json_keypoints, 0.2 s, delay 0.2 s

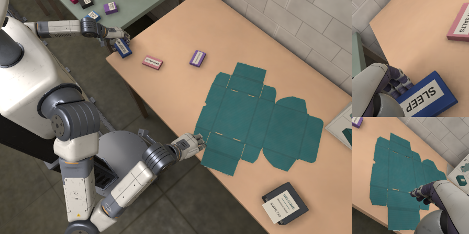R 278 -408 1020, 0 0 -100, 100 0 0, 96, tips 15 -12 123, 21 106 124, 4 106 125, -13 107 122, -28 104 102. L 437 285 820, 0 -1 -100, -99 17 0, 54, tips 16 -10 124, 21 -79 125, 4 -79 125, -13 -79 122, -28 -76 109. Camera 140 -618 1933, 20 33 -92, 75 -66 -7
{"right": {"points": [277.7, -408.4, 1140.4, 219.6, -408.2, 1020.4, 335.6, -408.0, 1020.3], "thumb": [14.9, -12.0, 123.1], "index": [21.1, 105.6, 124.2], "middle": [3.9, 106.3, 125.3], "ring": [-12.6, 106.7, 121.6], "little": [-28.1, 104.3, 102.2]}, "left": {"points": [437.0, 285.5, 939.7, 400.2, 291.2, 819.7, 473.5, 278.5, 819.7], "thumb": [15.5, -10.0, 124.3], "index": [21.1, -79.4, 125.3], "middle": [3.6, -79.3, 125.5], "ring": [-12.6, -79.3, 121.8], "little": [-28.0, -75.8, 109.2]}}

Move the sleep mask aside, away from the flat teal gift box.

{"right": {"points": [277.5, -408.2, 1140.5, 219.4, -408.1, 1020.5, 335.4, -407.9, 1020.5]}, "left": {"points": [437.0, 285.2, 935.5, 407.9, 289.8, 815.5, 466.4, 279.6, 815.6], "thumb": [14.5, -28.0, 122.2], "index": [21.0, -69.4, 124.3], "middle": [3.9, -73.2, 124.3], "ring": [-12.1, -76.0, 121.2], "little": [-27.9, -75.6, 109.2]}}
